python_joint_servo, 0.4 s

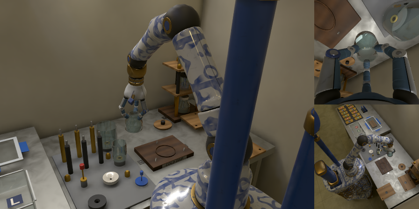R joints -3 33 -7 95 6 46 -27, 578 -17 147, 11 0 -99, 93 35 11, 43, tips 0 -29 146, 26 15 146, -25 15 146. Torso joints 520. Base. Camera -299 462 676, 75 -51 -43, -55 -84 3
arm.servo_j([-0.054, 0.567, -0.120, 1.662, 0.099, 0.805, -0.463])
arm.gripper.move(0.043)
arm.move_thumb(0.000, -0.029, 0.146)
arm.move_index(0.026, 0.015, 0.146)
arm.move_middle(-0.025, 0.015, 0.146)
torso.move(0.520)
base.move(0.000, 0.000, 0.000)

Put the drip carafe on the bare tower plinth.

arm.servo_j([0.024, 0.380, -0.140, 1.985, 0.102, 0.687, -0.533])
arm.gripper.move(0.028)
arm.move_thumb(0.000, -0.014, 0.141)
arm.move_index(0.007, 0.004, 0.137)
arm.move_middle(-0.006, 0.003, 0.138)
